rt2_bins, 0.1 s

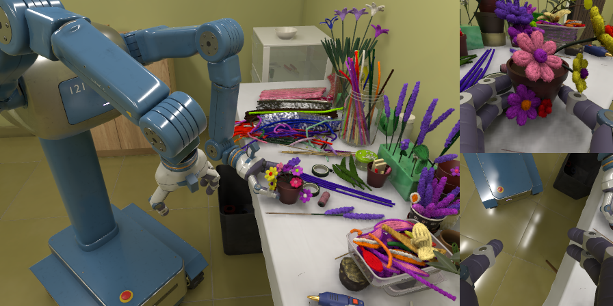R 587 -60 175, -29 28 -92, 30 93 19, 80, tips 0 -51 146, 12 46 147, -12 46 147. L 631 243 28, 99 -1 -17, -1 -100 0, 53, tips 0 35 145, 12 -38 147, -12 -32 147. Camera 976 -381 609, -54 63 -55, 76 64 -1

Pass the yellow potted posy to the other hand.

0 125 131 126 133 136 121 100 128 124 128 128 125 129 128 125 129 128 128 128 128 128 128 178 128 128 128 128 129 128 128 128 128
